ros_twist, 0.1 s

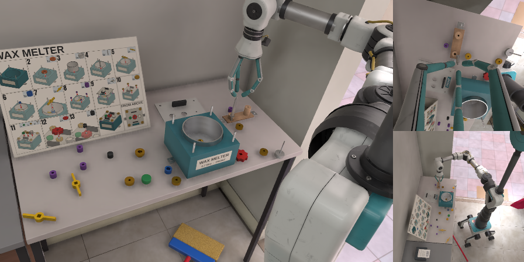R 486 -488 131, 0 0 -100, -79 62 0, 21, tips 0 -17 200, 15 8 199, -15 9 199. Base. Camera 0 390 753, 45 -63 -64, -74 -66 13

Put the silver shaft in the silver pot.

twist: {linear: {x: 0.003, y: -0.001, z: -0.084}, angular: {x: 0.01, y: 0.01, z: 0.09}}
gripper: {position: 0.022}
thumb: {thumb_x: 0.000, thumb_y: 0.000, thumb_z: 0.000}
index: {index_x: 0.000, index_y: 0.000, index_z: 0.000}
middle: {middle_x: 0.000, middle_y: 0.000, middle_z: 0.000}
cmd_vel: {linear: {x: 0.000, y: 0.000}, angular: {z: 0.00}}
